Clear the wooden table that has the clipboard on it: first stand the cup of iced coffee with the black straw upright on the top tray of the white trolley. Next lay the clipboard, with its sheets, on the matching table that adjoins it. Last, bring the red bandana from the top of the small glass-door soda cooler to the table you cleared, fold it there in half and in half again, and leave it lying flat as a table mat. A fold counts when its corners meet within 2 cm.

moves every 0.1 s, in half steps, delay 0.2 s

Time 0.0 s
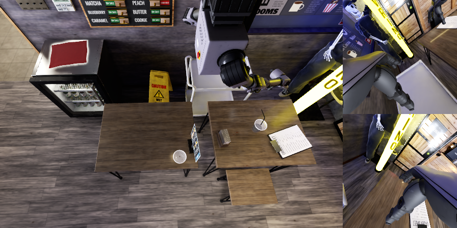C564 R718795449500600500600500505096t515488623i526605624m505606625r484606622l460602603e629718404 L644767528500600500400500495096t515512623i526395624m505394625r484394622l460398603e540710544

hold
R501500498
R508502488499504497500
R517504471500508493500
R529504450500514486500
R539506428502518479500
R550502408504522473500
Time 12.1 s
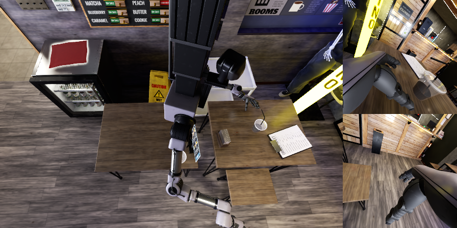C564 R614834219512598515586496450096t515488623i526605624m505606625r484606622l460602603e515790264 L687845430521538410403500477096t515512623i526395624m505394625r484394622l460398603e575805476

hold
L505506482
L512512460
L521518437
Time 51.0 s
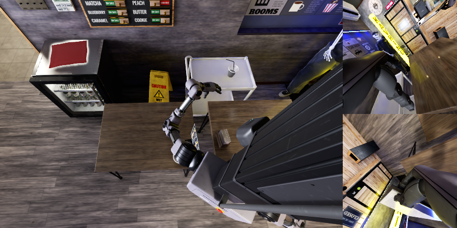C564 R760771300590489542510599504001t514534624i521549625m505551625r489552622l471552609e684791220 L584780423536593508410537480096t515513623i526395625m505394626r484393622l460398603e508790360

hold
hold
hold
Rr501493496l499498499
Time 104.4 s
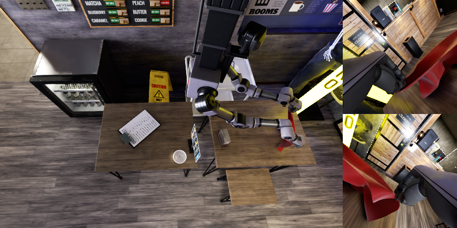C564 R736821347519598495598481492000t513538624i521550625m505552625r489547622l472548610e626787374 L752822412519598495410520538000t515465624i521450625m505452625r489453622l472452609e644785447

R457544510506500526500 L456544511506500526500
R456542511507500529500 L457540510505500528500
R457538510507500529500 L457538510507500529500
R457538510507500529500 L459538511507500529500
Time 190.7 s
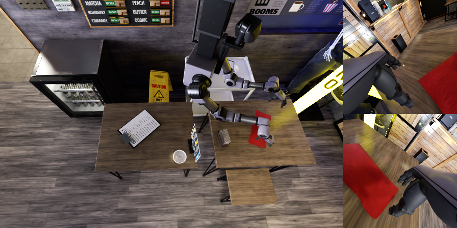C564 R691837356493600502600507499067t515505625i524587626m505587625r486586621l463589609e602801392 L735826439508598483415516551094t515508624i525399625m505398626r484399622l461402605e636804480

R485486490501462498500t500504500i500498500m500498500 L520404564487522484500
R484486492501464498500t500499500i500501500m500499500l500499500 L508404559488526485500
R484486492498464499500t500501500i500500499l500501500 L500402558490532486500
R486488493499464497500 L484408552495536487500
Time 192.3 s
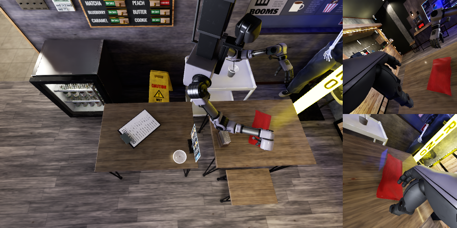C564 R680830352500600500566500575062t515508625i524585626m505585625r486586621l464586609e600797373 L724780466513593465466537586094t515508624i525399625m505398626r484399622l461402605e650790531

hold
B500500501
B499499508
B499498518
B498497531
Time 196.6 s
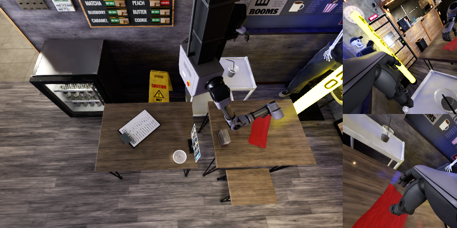C564 R705841413500600500524500597062t515508625i524585626m505585625r486586621l464586609e624805370 L660780567534593485415537537094t515508624i525399625m505398626r484399622l461402605e562790562

R492526412500518500500
R493538432500514500500
R497548454498510499500
R496548481
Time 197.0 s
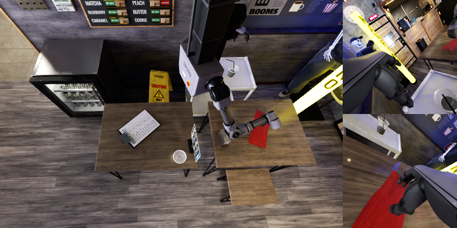C564 R704846395500600500536500593062t515508625i524585626m505585625r486586621l464586609e618800355 L660780567534593485415537537094t515508624i525399625m505398626r484399622l461402605e562790561

R499540494
R500522500
hold
hold
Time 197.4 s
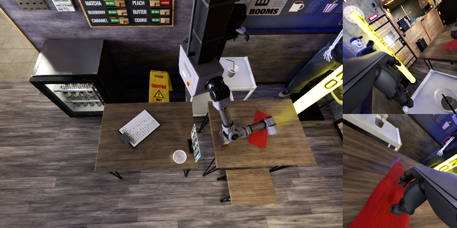C564 R703856391500600500538500592062t515508625i524585626m505585625r486586621l464586609e617802356 L660780567534593485415537537094t515508624i525399625m505398626r484399622l461402605e562790561

R500500500
R500502500
R499512497
R501520496502500501500
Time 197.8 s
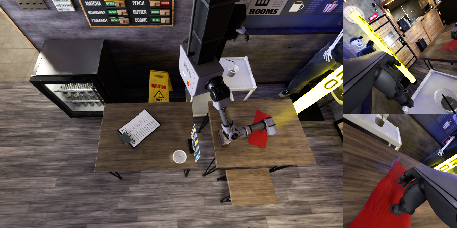C564 R703856391500600500538500592062t515508625i524585626m505585625r486586621l464586609e617802356 L660780567534593485415537537094t515508624i525399625m505398626r484399622l461402605e562790561

R499526497
R500526500
R500516500
R500506500
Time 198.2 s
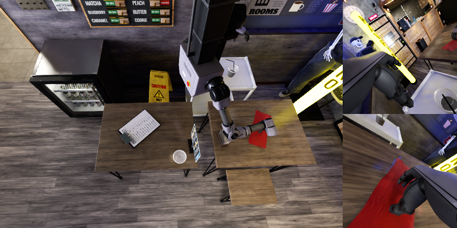C564 R703861391499600500538500592062t515508625i524585626m505585625r486586621l464586609e617803358 L660780567534593485415537537094t515508624i525399625m505398626r484399622l461402605e562790561

hold
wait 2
R500502500
R500506500
R500508500
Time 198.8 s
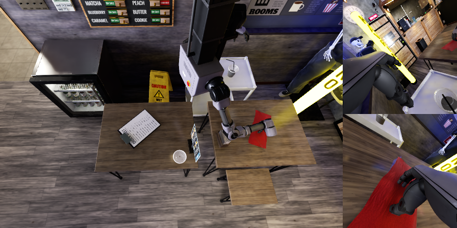C564 R703861391500600500538500592062t515508625i524585626m505585625r486586621l464586609e617803358 L660780567534593485415537537094t515508624i525399625m505398626r484399622l461402605e562790561

R500508500
R500510500m500501500
hold
R498508499500500500500
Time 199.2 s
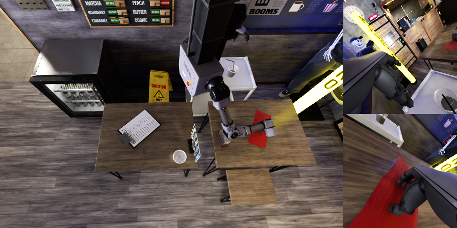C564 R703862391500600501538500592062t516507625i524584626m505584625r486586621l464586609e617803359 L660780567534593485415537537094t515508624i525399625m505398626r484399622l461402605e562790561

Ri500501500
Rm500502500
Rt499502499
Ri500501499
Rt498502500
Rm500502501
hold
hold
Ri500500501
hold
Rt499502500m500502501
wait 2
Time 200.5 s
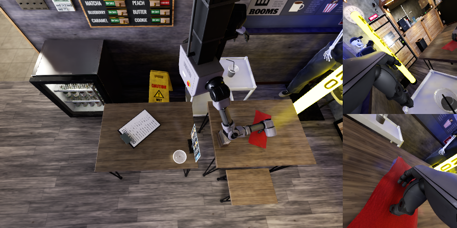C564 R703862391500600501538499592062t515508624i524585626m505585625r486585621l464585609e617803358 L660780567534593485415537537094t515508624i525399625m505398626r484399622l461402605e562790561

R497506501500500500500t500503500i500498500m500499501r500498500l501498500
Rt500506500i500496500m500495500r500495500l501495500
Ri500496500l501495500
R498508499i500496500m500495500r500495500l501495500
Rt500505500i500495500m500495500r500495500l501495500
Rm500495500r500495500l501495500
Rt500505500i500495500m500495500r500495500l501495500
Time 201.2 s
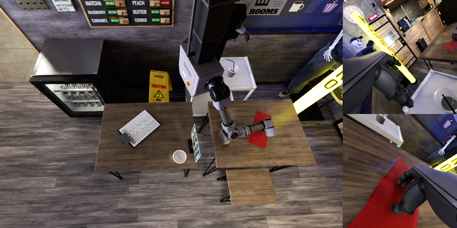C564 R704862391500600501538499592055t515511624i524581626m505580625r486579621l465578609e617803358 L660780567534593485415537537094t515508624i525399625m505398626r484399622l461402605e562790561

Rt500505500i500495500m500495500r500495500l501495500
R496506499t500505500i500495500m500495500r500495500l501495500
Rt500505500i499494500m500495500r500495500l501495500
R496508499t500505500i499494500m500495500r500495500l501495500
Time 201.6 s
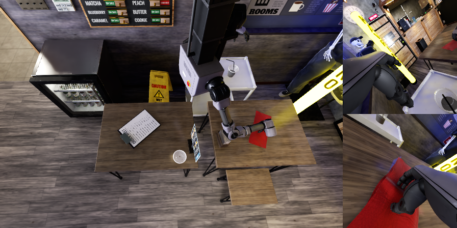C564 R704862391500600501538499592047t515514624i523577626m505574625r487573621l467571609e617803358 L660780567534593485415537537094t515508624i525399625m505398626r484399622l461402605e562790561

Rt501506500i499494500m500495500r500495500l501495500
Ri499494500m500495500r500495500l501495500
Rt500506500i499493500m500495500r500495500l501495500
Rt500506500i499493500m500495500r500495500l501495500
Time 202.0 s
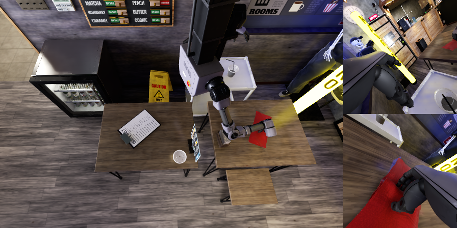C564 R704862391500600501538499592038t515517624i523572626m505568625r488566621l468565609e617803358 L660780567534593485415537537094t515508624i525399625m505398626r484399622l461402605e562790561

Rt500506500i499492499m500495500r500495500l501495500
R497508498500500500500t500507500i499492499m500495500r500495500l501495500
Rt500507500i499493500m500495500r500495500l501495500
Rt500507500i499494500m500495500r500495500l501495500
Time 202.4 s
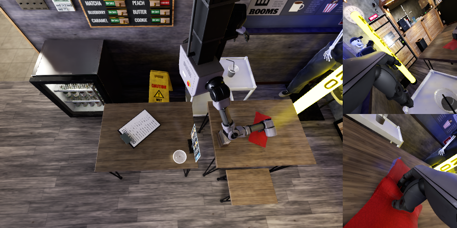C564 R704862391500600501538499592027t515521625i522564626m505562625r488560622l470559609e617803358 L660780567534593485415537537094t515508624i525399625m505398626r484399622l461402605e562790561

Rt500508500i499494500m500495500r500495500l501495500
Rt500508499i499492499m500495499r500495500l501494500
R496506499t501504499i499493499m500495500r500495500l501494500
Ri499493499m500495500r500495500
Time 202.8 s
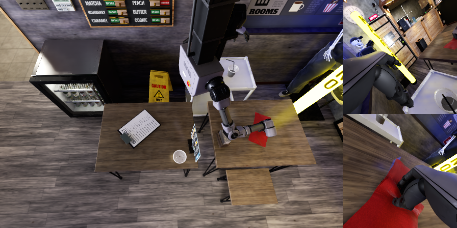C564 R704862391501600501538499592015t514527625i521558626m505556625r489554622l471552610e617803358 L660780567534593485415537537094t515508624i525399625m505398626r484399622l461402605e562790561

Ri499493499m500495500r500495500
R497508501m500495500
Ri499493499m500495500
Rt501511498m500498499
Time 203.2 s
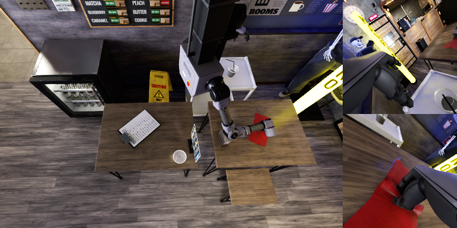C564 R704862391501600501538499592010t515527625i521552626m505550626r489548622l472548610e617803358 L660780567534593485415537537094t515508624i525399625m505398626r484399622l461402605e562790561

Rt502523494i499490496m500496497r500499500
Rt503532489i499485493m500493496
Rt503530488i499485493m500492496
R496508499
